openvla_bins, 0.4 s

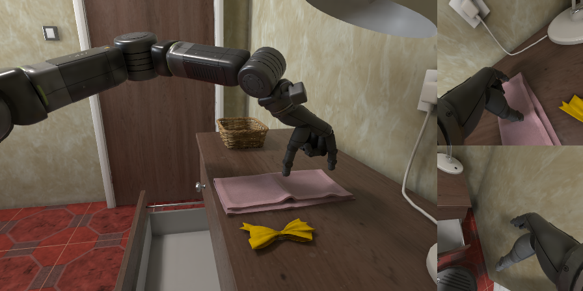R -250 -52 78, 0 95 32, 81 19 -56, 96, tips 15 -12 123, 21 106 124, 4 106 125, -13 107 122, -28 104 102. L 190 46 538, 3 94 33, -98 10 -19, 61, tips 15 5 124, 15 -99 125, 7 -43 74, -10 -40 66, -21 -39 60. Camera 1088, -1 -95 -32

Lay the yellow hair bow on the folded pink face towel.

128 128 128 128 128 128 255 128 128 128 128 128 128 128 128 128 128 128 128 128 128 128 82 121 145 128 128 129 162 128 128 128 128 128 128 128 128 128 128 128 128 128 128 128
